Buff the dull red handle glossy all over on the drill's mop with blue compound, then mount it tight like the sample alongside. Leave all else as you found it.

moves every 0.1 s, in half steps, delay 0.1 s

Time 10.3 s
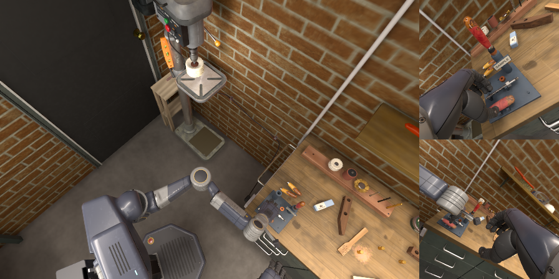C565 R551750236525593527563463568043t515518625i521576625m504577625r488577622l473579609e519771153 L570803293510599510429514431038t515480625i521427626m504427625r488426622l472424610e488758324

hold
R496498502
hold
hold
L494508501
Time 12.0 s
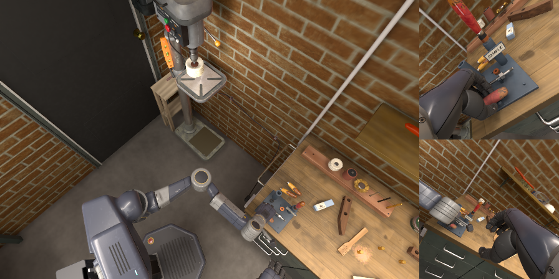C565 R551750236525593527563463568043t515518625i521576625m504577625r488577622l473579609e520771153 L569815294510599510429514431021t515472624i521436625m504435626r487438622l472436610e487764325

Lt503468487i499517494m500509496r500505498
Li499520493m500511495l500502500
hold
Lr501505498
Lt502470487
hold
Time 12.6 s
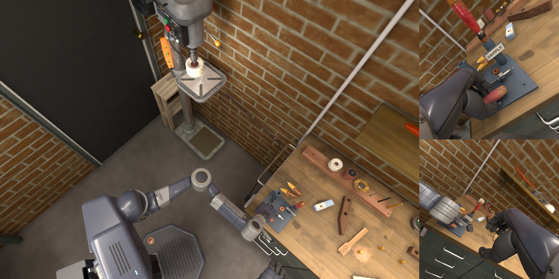C565 R551750236525593527563463568043t515518625i521576625m504577625r488577622l473579609e519771153 L569815294510599510428514432018t516469624i521436626m504435626r487438622l472440610e487764325

hold
L496494499
L496486499
L494470498
L490454498e503470500
L482438497501500498500
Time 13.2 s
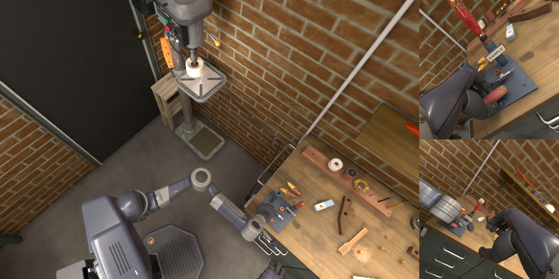C565 R551750236525593527563463568043t515518625i521576625m504577625r488577622l473579609e519771153 L569812293510599510428514432017t516469624i521436626m503437625r487439621l472440610e487763325

L472424498502500497500
L461422514507502493500
L450428533511504488500
L442434555514504483500e457462565
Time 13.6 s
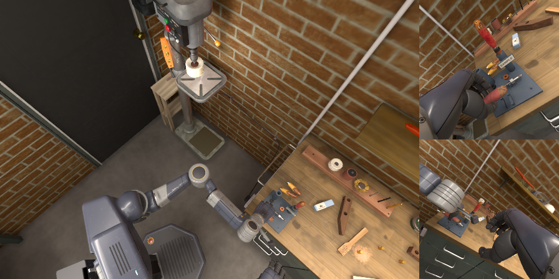C565 R551750236525593527563463568043t515518625i521576625m504577625r488577622l473579609e520771153 L564797294513598512428518432017t516469624i521436626m503437625r487439621l472440610e486755329

L437440566517506480500t500470487r501503499e447466572
L436444570517506480500e438472574
L437444568517506480500e433472568
L437444568517506480500e424468564
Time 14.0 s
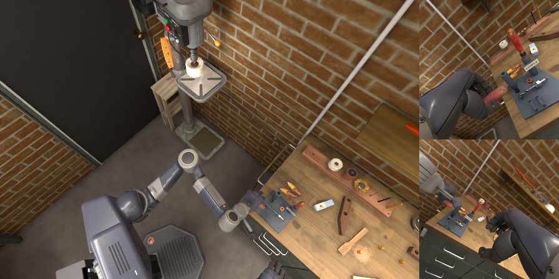C565 R551750236525593527563463568043t515518625i521576625m504577625r488577622l473579609e519771153 L551784307527593523430536439018t516469624i521436626m503437625r488439621l472440610e474748344

L437444568517506480500e416472561
L437444568518506478500e409478556
L437444568518506478500e406502554
L438446567517504480500e406524551
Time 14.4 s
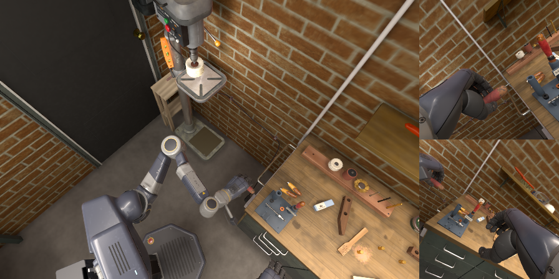C565 R551750236525593527563463568043t515518625i521576625m504577625r488577622l473579609e519771153 L539771322543584533434554448017t516469624i521436626m503437625r488439621l472440610e455742357

L442450562515504482500e406544547
L454460551513504485500e421544532
L467472536508502489500e441522517
L483484517505502493500
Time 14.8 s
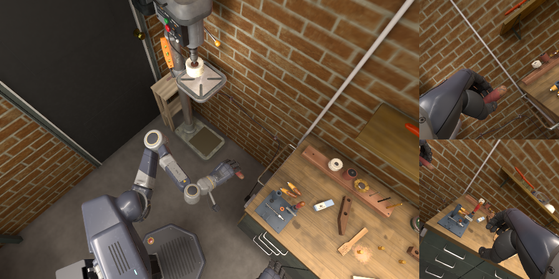C565 R551750237525593527563463568043t515518625i521576625m504577625r488577622l473579609e520771153 L527760335555573540441568457017t516469624i521436626m503437625r488439621l472440610e435749366

L494494505
hold
hold
hold
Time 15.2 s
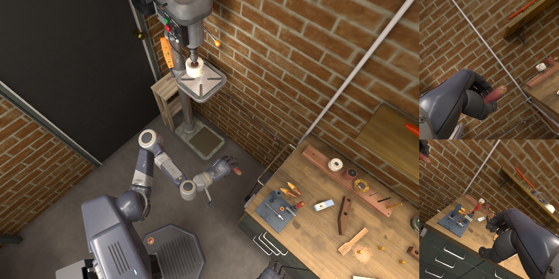C565 R551750237525593527563463568043t515518625i521576625m504577625r488577622l473579609e520771153 L525758338558571541442571459017t516469624i521436626m503437625r488439621l472440610e431750367

Lt499470487i499520492m501510496r500503499
hold
L497498498
hold
hold
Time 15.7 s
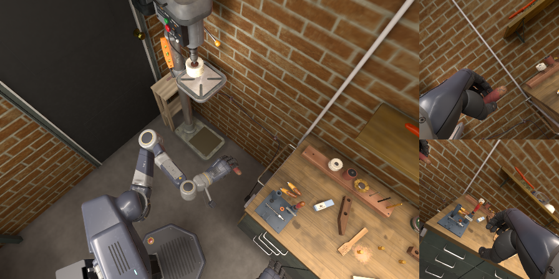C565 R551750237525593527563463568043t515518625i521576625m504577625r488577622l473579609e520771153 L525758338557571541442571459017t515469624i519436625m504437625r488439621l472440610e431750367

hold
Le506510499
Le510526500
hold
hold
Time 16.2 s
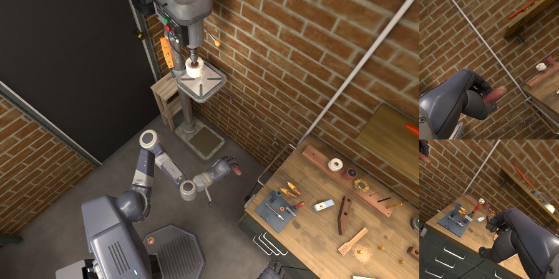C565 R551750237525593527563463568043t515518625i521576625m504577625r488577622l473579609e520771153 L525759338557571541442571459017t515469624i519436625m504437625r488439621l472440610e432752367

L498498499
hold
hold
B501499501
B504494505
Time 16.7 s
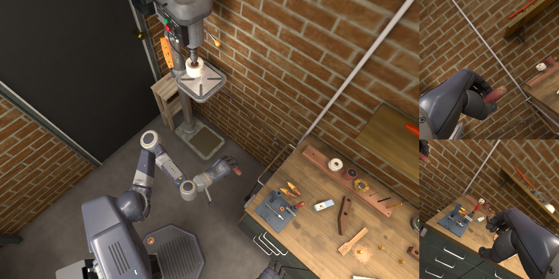C565 R551750237525593527563463568043t515518625i521576625m504577625r488577622l473579609e520771153 L525758338557571541442571459017t515469624i519436625m504437625r488439621l472440610e432753367

B510487512
B516478520
B522471527
B528464533
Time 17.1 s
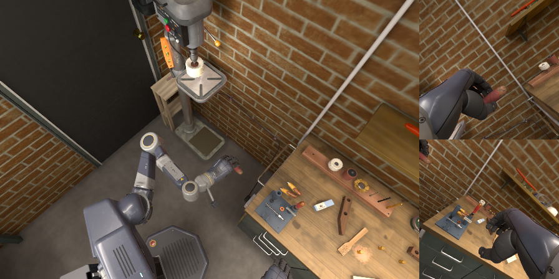C565 R557750239524593528560463571043t515518625i521576625m504577625r488577622l473579609e528771153 L527758338556571544444571456017t515469624i519436625m504437625r488439621l472440610e433753364

B533458539
B536454544
B539451547
B541449549
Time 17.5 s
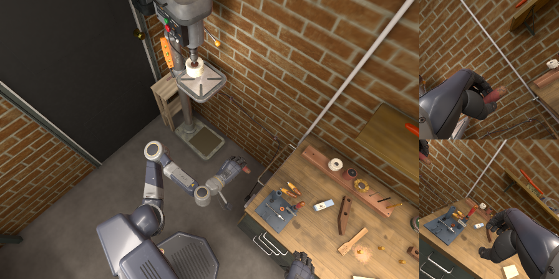C565 R578750244520593531551463578043t515518625i521576625m504577625r488577622l473579609e557771155 L536759339550571550450571450017t515469624i519436625m504437625r488439621l472440610e438753354

B542448550
B542448550
B541449548
B538452545
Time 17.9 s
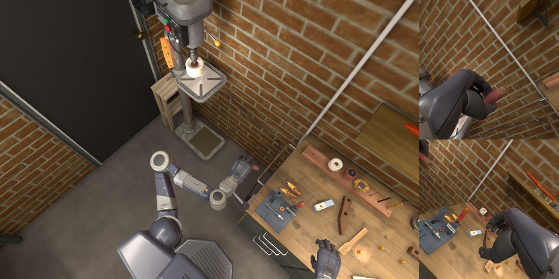C565 R601750254515593534538463585043t515518625i521576625m504577625r488577622l473579609e593771163 L545758342542571557458571443017t515469624i519436625m504437625r488439621l472440610e446753342

B535456541
B531462537
B525468531
B519474524
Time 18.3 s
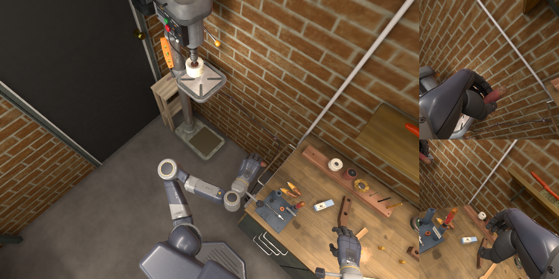C565 R619750264511593535528463589043t515518625i521576625m504577625r488577622l473579609e623771174 L553758345534571562465571439017t515469624i519436625m504437625r488439621l472440610e454753333

B514481517
Lt499470487i501520492r500503499 B508490510
hold
hold
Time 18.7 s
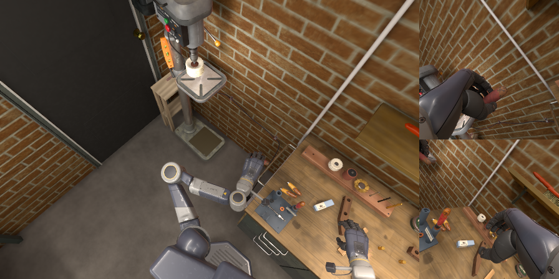C565 R625750269509593536524463590043t515518625i521576625m504577625r488577622l473579609e636771180 L555758346531571563468571437018t514469624i521437625m504437625r487438621l472440610e458753329

hold
Li499518493
hold
hold
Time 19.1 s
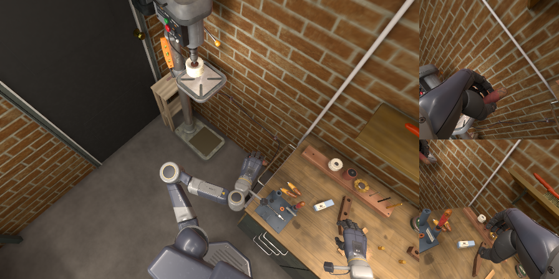C565 R624750269510593536524463590043t515518625i521576625m504577625r488577622l473579609e635771180 L554758346532571563468571437018t514470624i522438625m504437625r487437621l472440610e458753329

hold
Lt502469487
hold
hold
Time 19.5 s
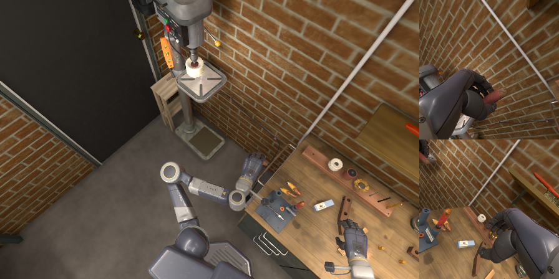C565 R624750269509593536524463590043t515518625i521576625m504577625r488577622l473579609e636771180 L554758346532571563468571437018t514470624i522438625m504437625r487437621l472440610e458753329

R506510509497496500500
R512524521493490500500
R522544538488484499500
R531560553486478500500
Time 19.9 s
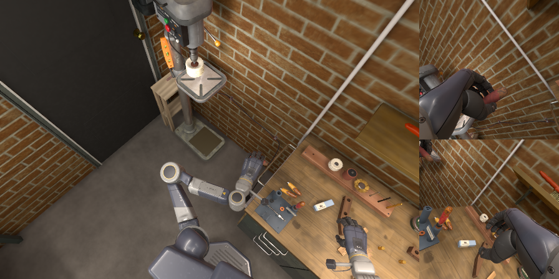C565 R626754272508594533519466592043t515518625i521576625m504577625r488577622l473579609e636772182 L554758346532571563468571437018t514470624i522438625m504437625r487437621l472440610e458753329

R537568562483474500500
R538572564481472499500
R540574565482472497500e499506550 Lt503469487
R537574565484472498500e498500555
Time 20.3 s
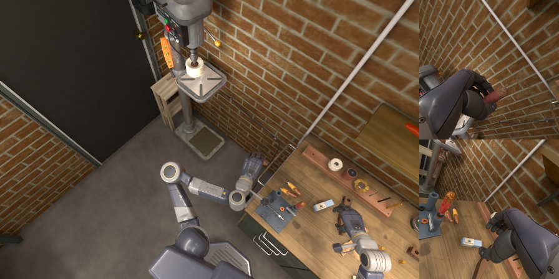C565 R634770286502598520500480598043t515518625i521576625m504577625r488577622l473579609e635776191 L554759346532571563468571437018t514470624i522438625m504437625r487437621l472440610e458753329

R537574562483474500500e496496561
R536578560484476498500e493496566
R533582555487478498500e490500564
R527584548487480498500e486502558
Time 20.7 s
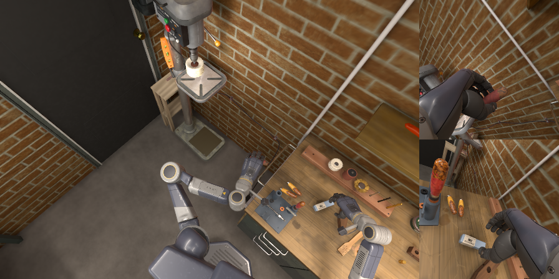C565 R642787299500600508480492598043t515518625i521576625m504577625r488577622l473579609e634776204 L554758346532571563468571437018t514470624i522438625m504437625r487437621l472440610e458753329

R521574537490484498500
R516558526494488498500
R510536514497494500500
R504516505
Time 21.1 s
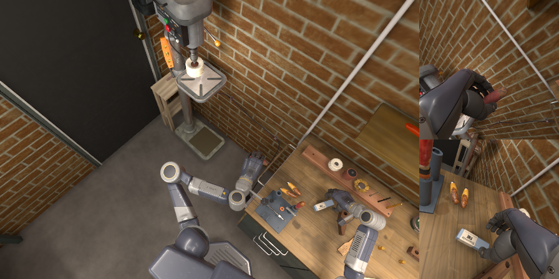C565 R647802307500600500470500595043t515518625i521576625m504577625r488577622l473579609e631776215 L554759346532571563468571437018t514470624i522438625m504437625r487437621l472440610e458753329

Lt504469487i498518493
hold
hold
hold
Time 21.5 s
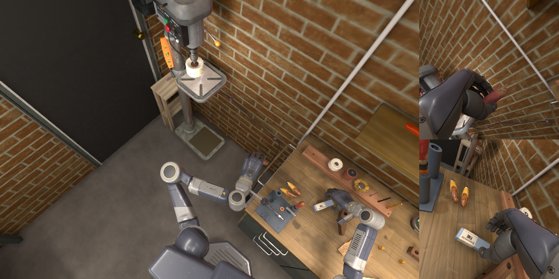C565 R647803307499600500469499595043t515518625i521576625m504577625r488577622l473579609e631777216 L554758346532571563468571437018t515470624i521437625m504437625r487438621l472440610e458753329

hold
hold
R501498496
hold
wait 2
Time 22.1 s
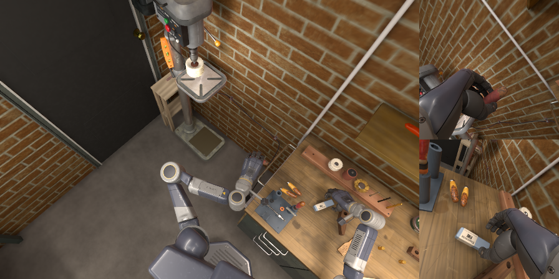C565 R647803307500600500470499595043t515518625i521576625m504577625r488577622l473579609e631777216 L554759346532571563468571437018t515470624i521437625m504437625r487439621l472440610e458753329

R498508499
R498520499
R498536499
R498548499t500505500i500496500m500496500r500496500l500497500
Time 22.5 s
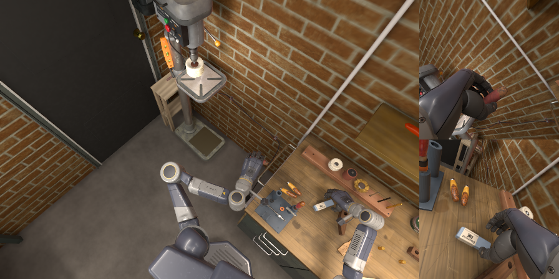C565 R647805307499600500470500595043t515518625i521576625m504577625r488577622l473579609e630778215 L554759346532571563468571437018t515470624i521437625m504437625r487439621l472440610e458753329

R497548498t500506500i500495500m500495500r500495500l500496500
R497540498i500495500m500495500r500495500l500496500
R498528499t500505500i500495500m500495500r500495500l500496500
R498518499t500504500i500495500m500495500r500495500l500496500
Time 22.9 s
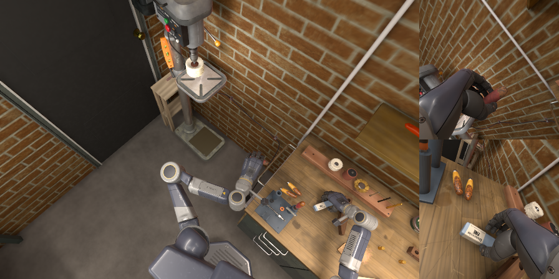C565 R647815307499600500470499595033t515523625i521571625m504572625r488572622l472575609e629784215 L554759346532571563468571437018t515470624i521437625m504437625r487439621l472440610e458753329

R498508499t500504500i500495500m500495500r500495500l500495500e502496501
Rt499500500i500499500m500495500r500494500l500495500
Rt500507498i500497499m500499499l500493500
R500500497t501520494i500491497m500497498r500497499
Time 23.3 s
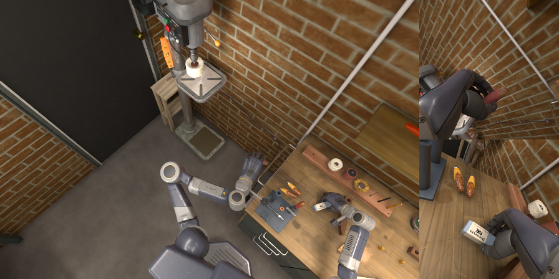C565 R647818308500600500470499595027t515525625i521567626m504567626r488567622l472569609e629784214 L554758346532571563468571437018t515470624i521437625m504437625r487439621l472440610e458753329

Rt503532488i499485495m500494497r500496498
Rt503534486i499483494m500492497r500495498
Rt503533487r501496499
Rt502532487i500482494r501496499
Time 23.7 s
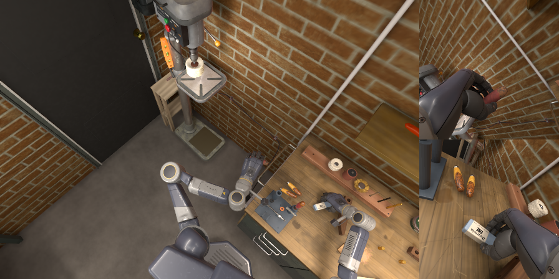C565 R647818307500600500470499595024t516528624i520567625m504567625r487566622l472564609e629784214 L554759346532571563468571437018t515470624i521437625m504437625r487439621l472440610e458753329

hold
hold
R498490499
R498480499
